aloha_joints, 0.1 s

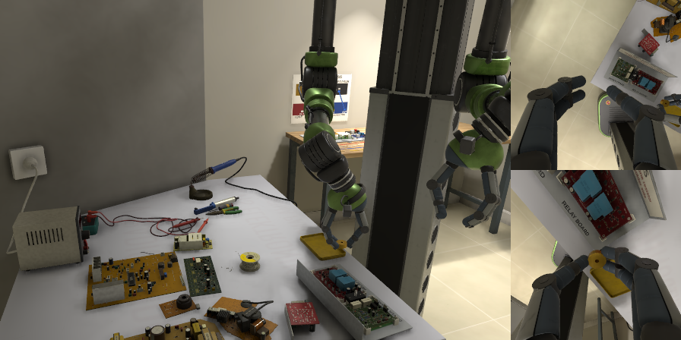R joints -32 -5 81 41 -80 81, 322 12 83, 0 0 -100, 53 -84 0, 17, tips 0 -18 145, 12 16 146, -12 16 146. L joints 24 -17 119 44 -103 62, 401 257 257, 37 -1 -93, -11 -99 -3, 30, tips 0 24 145, 12 -23 147, -12 -23 147. Torso joints 809. Base. Camera 1122 371 543, -74 -59 -31, -63 78 2
[0.415, -0.301, 2.086, 0.767, -1.790, 1.074, 0.24, 0.000, 0.024, 0.145, 0.012, -0.023, 0.147, -0.012, -0.023, 0.147, -0.552, -0.087, 1.417, 0.714, -1.397, 1.406, 0.13, 0.000, -0.018, 0.145, 0.012, 0.016, 0.146, -0.012, 0.016, 0.146, 0.809, 0.000, 0.000, 0.000]

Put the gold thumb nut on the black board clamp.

[0.416, -0.301, 2.085, 0.768, -1.790, 1.074, 0.24, 0.000, 0.024, 0.146, 0.012, -0.023, 0.147, -0.012, -0.023, 0.147, -0.581, 0.061, 1.259, 0.722, -1.340, 1.451, 0.01, 0.000, -0.009, 0.142, 0.012, 0.008, 0.143, -0.012, 0.009, 0.143, 0.809, 0.000, 0.000, 0.000]
